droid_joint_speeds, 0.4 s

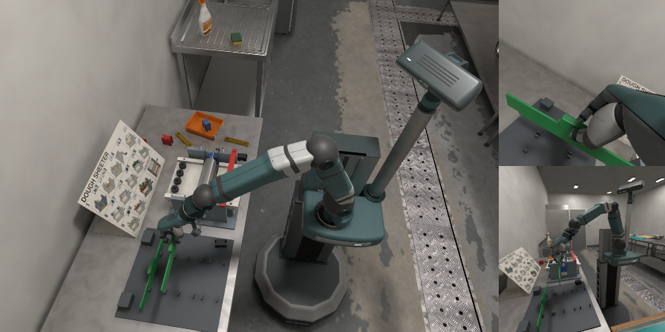R joints 70 17 99 24 27, 296 -555 278, 29 -1 -96, -2 -100 0, 1, tips 15 34 124, 16 56 125, 6 45 63. Torso joints 645. Base. Camera 706 -267 1305, -59 -6 -80, -12 99 2

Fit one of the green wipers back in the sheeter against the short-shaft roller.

[0.01, -0.01, 0.00, 0.00, 0.00, 0.99, 0.000, 0.000, 0.000, 0.000, 0.000, 0.000, 0.000, 0.000, 0.000, 0.000, -0.061, 0.000, 0.000]
